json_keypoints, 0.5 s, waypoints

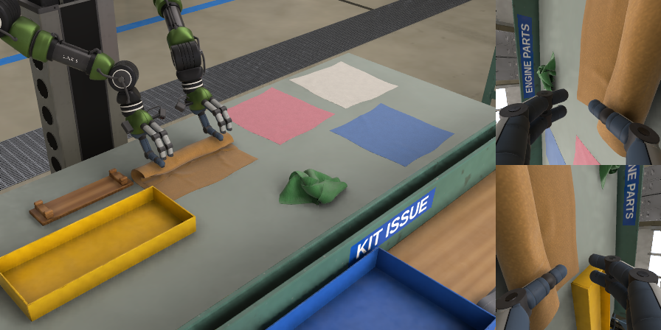R 393 -74 867, 84 -2 -54, 54 -1 84, 27, tips 0 -23 146, 12 21 146, -12 21 147. L 399 131 867, 84 -3 -54, -54 2 -84, 26, tips 0 21 146, 12 -21 147, -12 -22 147. Base. Camera 1490 -889 1724, -58 60 -54, 71 70 2
{"right": {"points": [291.7, -71.4, 931.8, 380.2, -73.9, 847.4, 405.6, -74.5, 887.5], "thumb": [0.0, -23.1, 145.7], "index": [11.5, 21.5, 146.4], "middle": [-11.5, 21.4, 146.5]}, "left": {"points": [297.8, 134.5, 931.4, 386.4, 131.7, 847.4, 411.1, 131.0, 885.8], "thumb": [0.0, 21.4, 145.6], "index": [11.5, -21.1, 146.6], "middle": [-11.5, -21.6, 146.6]}, "base": [0.0, 0.0, 0.000]}

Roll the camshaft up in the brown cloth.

{"right": {"points": [318.2, -72.7, 929.4, 405.1, -75.6, 842.2, 434.7, -76.3, 889.3], "thumb": [0.0, -31.9, 147.2], "index": [11.5, 21.4, 146.5], "middle": [-11.5, 21.5, 146.4]}, "left": {"points": [325.5, 133.9, 929.7, 412.9, 131.2, 843.6, 440.5, 130.3, 886.9], "thumb": [0.0, 26.9, 147.0], "index": [11.5, -21.3, 146.8], "middle": [-11.5, -21.4, 146.7]}, "base": [0.1, -0.1, 0.000]}
